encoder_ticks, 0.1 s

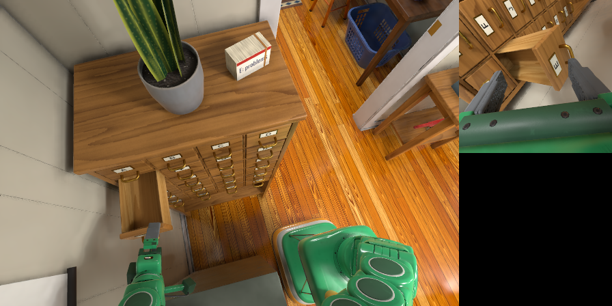R joints -61 9 -17 12 -10 30 6, 269 650 1246, 65 8 -76, -74 29 -60, 94. Camera 221 417 1896, 36 -3 -93, -23 -97 -6
1351,2151,1858,2180,1940,2387,2111,94

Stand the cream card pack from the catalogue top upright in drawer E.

1358,2145,1888,2165,1955,2410,2119,94
